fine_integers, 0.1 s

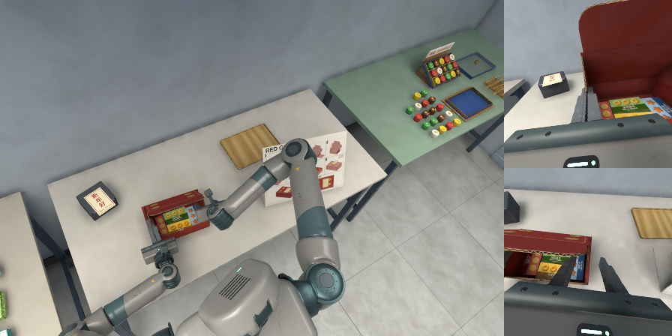R 599 -111 139, 64 0 -77, -3 -100 -2, 57. L 613 115 104, 98 2 -22, 3 -100 2, 2. Base. Camera -33 137 1438, 46 -32 -83, -41 -90 12
59941,-11077,13877,-29417,526,-10714,5650,61309,11489,10372,-24478,-533,-19672,172,0,0,0

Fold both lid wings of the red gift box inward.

57320,-12180,17237,-29627,-433,-10525,5650,61332,11439,10361,-24481,-618,-19752,0,11,-11,-5
